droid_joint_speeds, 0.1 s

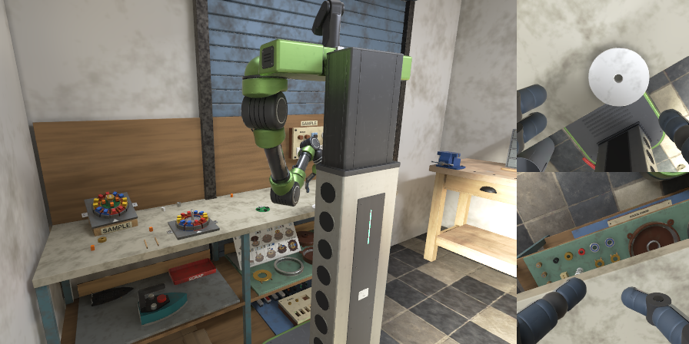R joints 43 -7 138 -35 -106 -136, 268 -480 97, 0 1 -100, 24 97 1, 66, tips 0 -21 146, 12 104 128, -12 21 147. L joints -57 24 99 33 -106 121, 323 -239 97, 9 5 -99, -63 -77 -10, 84, tips 0 51 146, 12 -49 146, -12 -50 147. Torso joints 581. Base. Camera -701 689 519, 85 -48 -23, -50 -87 -1

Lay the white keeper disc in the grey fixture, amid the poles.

[0.00, 0.00, 0.00, 0.00, 0.00, 0.00, 0.48, 0.000, 0.000, 0.000, 0.000, 0.000, 0.000, 0.000, 0.000, 0.000, 0.02, -0.04, -0.28, 0.05, 0.14, -0.31, 0.37, 0.000, 0.000, 0.000, 0.000, 0.000, 0.000, 0.000, 0.000, 0.000, 0.000, 0.000, 0.000, 0.00]
